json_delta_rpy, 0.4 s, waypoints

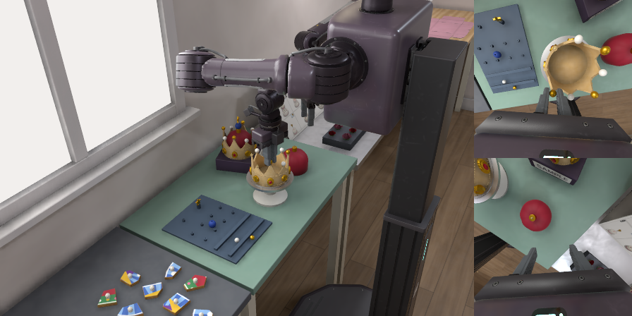R 351 -266 181, 0 0 -100, 71 -71 0, 66. L 320 56 189, 0 0 -100, -27 -96 0, 14. Base. Camera -296 1084 966, 49 -68 -54, -83 -56 -5

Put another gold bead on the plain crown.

{"right": {"position": {"x": 0.0, "y": 0.7, "z": 0.2}}, "left": {"position": {"x": 0.7, "y": -0.2, "z": -3.0}, "rotation": {"roll": 0.4, "pitch": 0.1, "yaw": 0.0}, "grip": 0.27}, "base": {"forward": -0.5, "left": 0.0, "turn_left": 0.0}}
